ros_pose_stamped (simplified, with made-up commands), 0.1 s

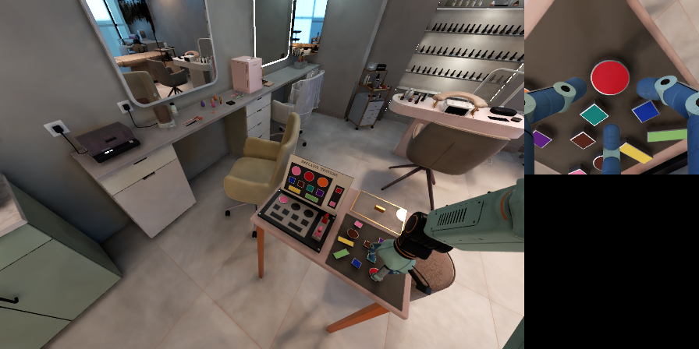R 375 -78 52, 1 1 -100, 1 100 1, 52, tips 0 -34 147, 29 17 146, -29 17 147. Base. Camera 51 235 689, 69 22 -69, 31 -95 0
pose: {position: {x: 0.3746, y: -0.0783, z: 0.0520}, orientation: {x: 0.003, y: 1.000, z: 0.005, w: 0.005}}
gripper: {position: 0.0520}
thumb: {thumb_x: 0.0000, thumb_y: -0.0339, thumb_z: 0.1468}
index: {index_x: 0.0294, index_y: 0.0170, index_z: 0.1461}
middle: {middle_x: -0.0295, middle_y: 0.0170, middle_z: 0.1465}
base: {forward: 0.0000, left: 0.0000, turn_left: 0.000}

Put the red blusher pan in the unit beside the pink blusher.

pose: {position: {x: 0.3712, y: -0.0834, z: 0.0448}, orientation: {x: 0.002, y: 1.000, z: 0.001, w: 0.000}}
gripper: {position: 0.0522}
index: {index_x: 0.0294, index_y: 0.0168, index_z: 0.1460}
middle: {middle_x: -0.0295, middle_y: 0.0168, middle_z: 0.1463}
